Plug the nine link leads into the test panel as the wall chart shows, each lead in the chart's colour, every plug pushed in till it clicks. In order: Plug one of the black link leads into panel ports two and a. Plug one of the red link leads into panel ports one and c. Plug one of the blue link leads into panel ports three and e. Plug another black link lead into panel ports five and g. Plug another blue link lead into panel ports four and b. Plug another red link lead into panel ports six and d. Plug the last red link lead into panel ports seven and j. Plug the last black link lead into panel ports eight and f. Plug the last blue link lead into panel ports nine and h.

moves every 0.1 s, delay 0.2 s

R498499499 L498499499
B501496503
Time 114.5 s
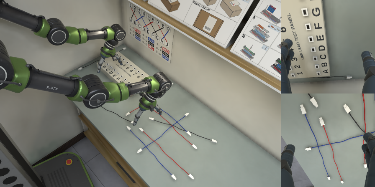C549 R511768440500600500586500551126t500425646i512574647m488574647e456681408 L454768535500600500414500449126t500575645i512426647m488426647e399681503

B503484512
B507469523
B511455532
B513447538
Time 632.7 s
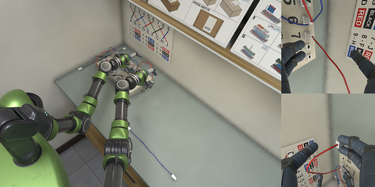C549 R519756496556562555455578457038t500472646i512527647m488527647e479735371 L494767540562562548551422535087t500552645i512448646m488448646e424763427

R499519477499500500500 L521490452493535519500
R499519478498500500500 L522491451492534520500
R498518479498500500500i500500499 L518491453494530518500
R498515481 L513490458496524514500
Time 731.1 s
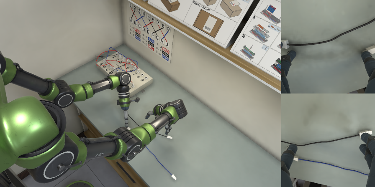C549 R525787443489599508581514443122t500430646i512569647m488569646e488711370 L480800467500600496516496401126t500575644i512413638m488430646e412719438

Lt500497501i500522507
Lt500499500i500520506
L496501495t500501500i500519505
L496501496i500519505
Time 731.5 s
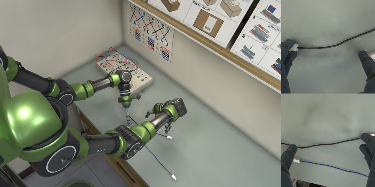C549 R525788445489599508581514443122t500430646i512569647m488569646e487711370 L482798470502600499517498401122t500569646i512428647m488432647e411720438

L497501498496500500500i500518504
L497501499i500516503
R499500500 L498501499i500515502
L498500498i500513502
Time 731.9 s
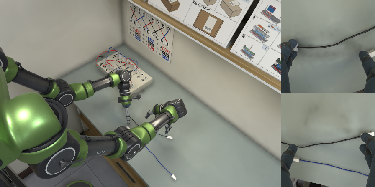C549 R525788444489599508581514443122t500430646i512569647m488569646e487711369 L482797470502600497516497401120t500570646i512434649m488431647e411720438

L498500498i500510501
L498499498i500507501m500499500
Li500497499
L497497499494500500500i500493499
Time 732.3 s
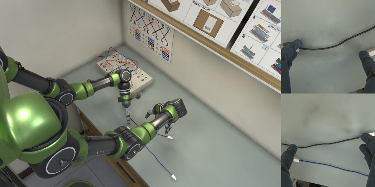C549 R525788444489599508581514443122t500430646i512569647m488569646e487711369 L482797469502600496516496401115t500570646i512444650m488432647e411719438

L496496498489500500500i500490498
L496495499489500500500i500490498
L498493499i500490497m500501500
Li500490497m500502500
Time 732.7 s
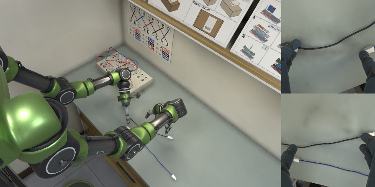C549 R525788444489599508581514443122t500430646i512569647m488569646e487711369 L481796469502599489516488402119t500570646i512439649m488430647e412718440

L499496499i500491497
Li500493498m500503501
hold
Li500501500m500501500
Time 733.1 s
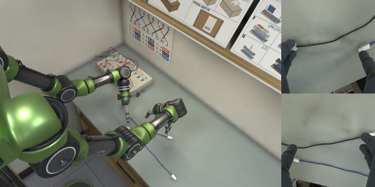C549 R525788444489599508581514443122t500430646i512569647m488569646e487711369 L481795469502599484516484403123t500570646i512429646m488431646e413717442

Li500503501
Lm500499500
Li500502501m500499500
hold
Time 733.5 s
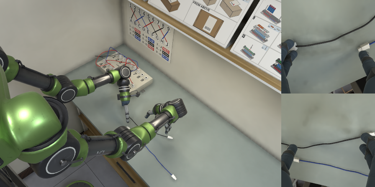C549 R525788444489599508581514443122t500430646i512569647m488569646e487711369 L481795469502599484516484403122t500570646i512429646m488432647e413717442

L500499500i500501500
hold
hold
hold
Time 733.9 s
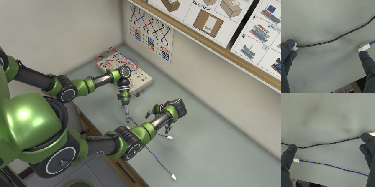C549 R525788444489599508581514443122t500430646i512569647m488569646e487711369 L481795469502599484516484403122t500570646i512431647m488431647e413717442

L499496499
L498492500501500499500
L499488505
L499487510
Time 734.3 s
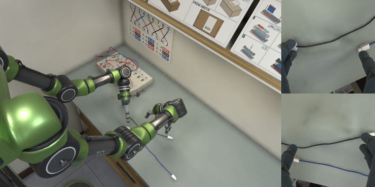C549 R525788444489599508581514443122t500430646i512569647m488569646e487711369 L481795469502599484516484403122t500570646i512431647m488431647e413717442

L500489510501500500500
hold
hold
hold
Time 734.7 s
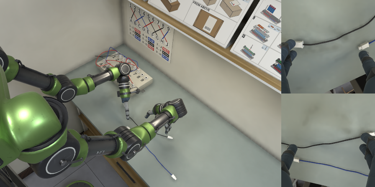C549 R525788444489599508581514443122t500430646i512569647m488569646e487711369 L481791472503599486516485402122t500570646i512431647m488431647e413717443

hold
L498502495
L498504491500501500500
L497507487
L497507487
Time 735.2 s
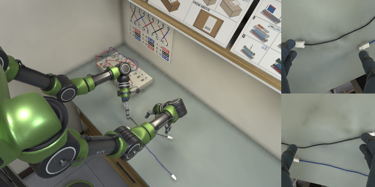C549 R525788444489599508581514443122t500430646i512569647m488569646e487711369 L481791472502599486516486402122t500570646i512431647m488431647e413717443

L497508490
L498508494
L499507498
L499505499
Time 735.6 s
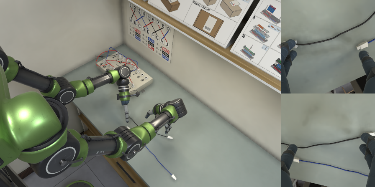C549 R525788444489599508581514443122t500430646i512569647m488569646e487711369 L481794468502599486515486402122t500570646i512431647m488431647e412718441

L500504500
L499504499
hold
L499502499500501500500
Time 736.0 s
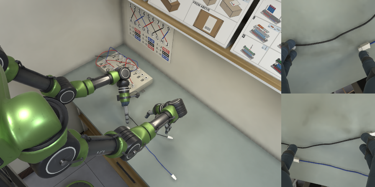C549 R525788444489599508581514443122t500430646i512569647m488569646e487711369 L481796468502599486515486402122t500570646i512431647m488431647e412718441

hold
hold
hold
Li500501501
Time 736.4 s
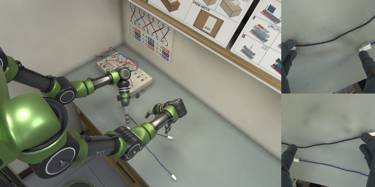C549 R525788444489599508581514443122t500430646i512569647m488569646e487711369 L481796468502599487515487402122t500570646i512431646m488431647e412718441

L498500498
L498494498
L499488500
L500483505
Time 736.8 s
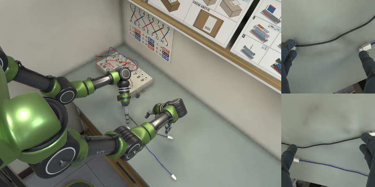C549 R525788444489599508581514443122t500430646i512569647m488569646e487711370 L481796468502599487515487402122t500570646i512431647m488431647e412718441

L500482510
L500486510
hold
hold
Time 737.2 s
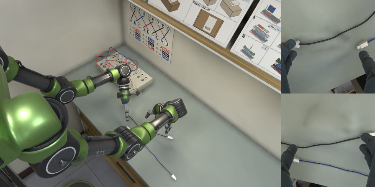C549 R525788444489599508581514443122t500430646i512569647m488569646e487711369 L481791470502599486515486402122t500570646i512431647m488431647e412718441

hold
hold
R500495499502500498500 L500496499501499499500
R499489499505500496500 L502493498502499498500
R499479496508501493500 L505486496504499496500
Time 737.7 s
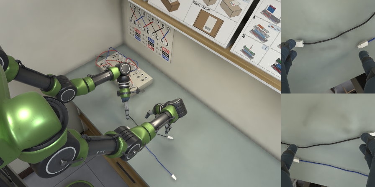C549 R525788444489599508581514443122t500430646i512569647m488569646e487711369 L481790471502599486515486402122t500570646i512431647m488431647e412717442

R499468493510502491500 L509479492505499494500
R502456489511503490500 L516467486506498492500
R506446487510504491500 L524457480507498491500
R511443487508504493500 L531450475506499491500
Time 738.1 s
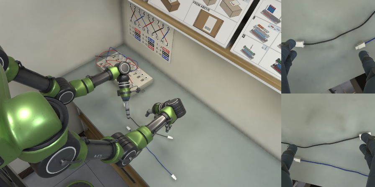C549 R525783444495599515581513443122t500430646i512569647m488569646e482717364 L483787471506599489515489402122t500570646i512431647m488431647e410719440

R514444487506505495500 L535447471505499492500
R517448487503505497500 L538447470503500494500
R519452488501505499500 L539448468501500495500
R520456488499505502500 L541449467499500497500
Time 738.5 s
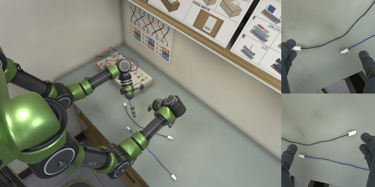C549 R528765440505597525580511441122t500430646i512569647m488569646e477722356 L492772464515599497516494401122t500570646i512431647m488431647e409722434

R522460489497505504500 L541451466497499499500
R523467489493505507500 L544455467494498504500
R523476490490505511500 L543462468492497509500
R518489492488504513500 L534477475491497513500
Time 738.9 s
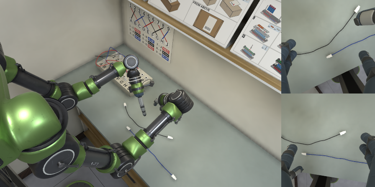C549 R535750436506597525576512436122t500430646i512569647m488569646e481720357 L506755454519598497516494402122t500570646i512431647m488431647e417718433

R511499495489503513500 L521491484492497514500
R505503497492501509500 L508499492494498510500
L501500497
hold
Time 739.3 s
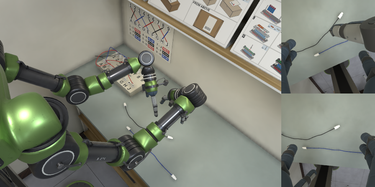C549 R542746433494599513571514431122t500430646i512569647m488569646e491713362 L518747445507599489521488403122t500570646i512432647m488431647e431708434

hold
hold
hold
R499500500
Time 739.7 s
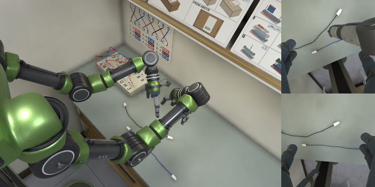C549 R542746433490599510571514431122t500430646i512569647m488569646e493711363 L518747444503599486522486404122t500570646i512432647m488431647e433706435

hold
L499500501
hold
hold
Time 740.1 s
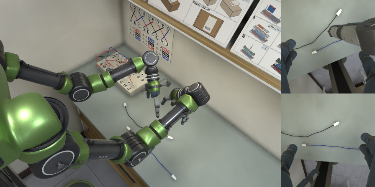C549 R542746433490599510571514431122t500430646i512569647m488569646e493711363 L518747444503599486522486404122t500570646i512432647m488431647e434706435

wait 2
B498508499
B496521499
B493537499
B491548500
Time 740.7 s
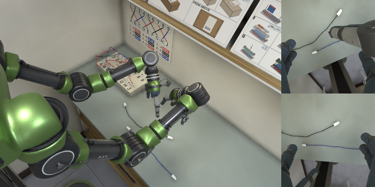C549 R542746433490599510571514431122t500430646i512569647m488569646e492711364 L518747445503599486522486404122t500570646i512432647m488431647e433705436

B488557500
B488561500
B488559500
B490552500
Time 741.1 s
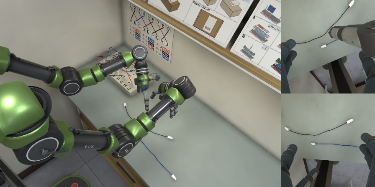C549 R526746445490599510571514431122t500430646i512569647m488569646e477712375 L503747456503599486522486403122t500570646i512432647m488431647e418706447

B492542500
B495529500
B497514500
hold
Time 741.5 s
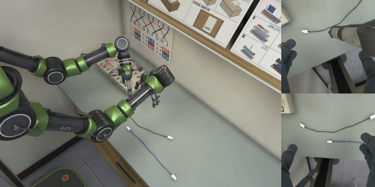C549 R508746459490599509571513430122t500430646i512569647m488569646e459711389 L484747471503599486522485404122t500570646i512432647m488431647e400705461

hold
hold
hold
hold
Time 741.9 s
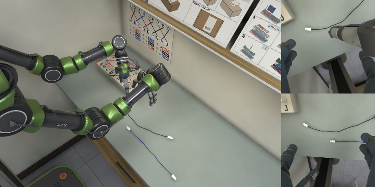C549 R506746460490599510571514430122t500430646i512569647m488569646e457711391 L482747472503599486522486403122t500570646i512432647m488431647e398705463

hold
hold
hold
hold
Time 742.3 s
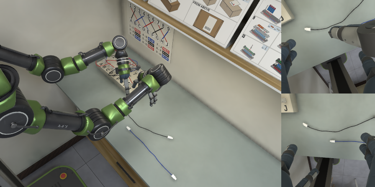C549 R505746461490599510571514431122t500430646i512569647m488569646e456711391 L482747472503599486522486403122t500570646i512432647m488431647e397705463

hold
hold
hold
hold
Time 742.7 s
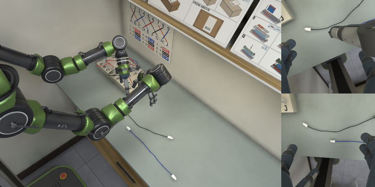C549 R506746460490599510571514430122t500430646i512569647m488569646e456711391 L482747472503599486522486403122t500570646i512432647m488431647e397705463

R498501500 L498501500
R499507499e502506501 L499507500e502505501
R499514499e502513501 L499514499e502513501
R499522499e502521501 L499522499e502521501
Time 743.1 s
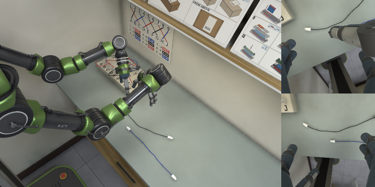C549 R506746461490599510571514430122t500430646i512569647m488569646e456711391 L482747472503599486522486403122t500570646i512432647m488431647e397705463

R499527500e501525501 L499527500e501524501
R499532500e501526501 L499532500e501526501
R498531500e501526501 L498531500e501526501
R498529500e501526501 L498529500e501526501
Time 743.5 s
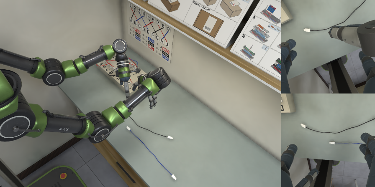C549 R506753460490599510571514430122t500430646i512569647m488569646e456717391 L482753472503599486522486403122t500570646i512432647m488431647e397711463

R498526500e501526501 L498527500e502526501
R499526500e502526501 L499527500e502526501
R499527500e502526501 L499527500e502526501
R499527500e502526501 L499527500e502526501
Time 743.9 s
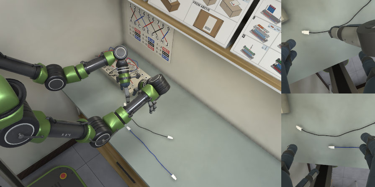C549 R505763460490599510571514430122t500430646i512569647m488569646e456726391 L482764472503599486522486403122t500570646i512432647m488431647e397720463

R499527499e501526501 L499527499e502526501
R499526499e501526501 L498526499e502526501
R499526499e502526501 L498526499e502526501
R499526500e502526501 L498526500e502526501
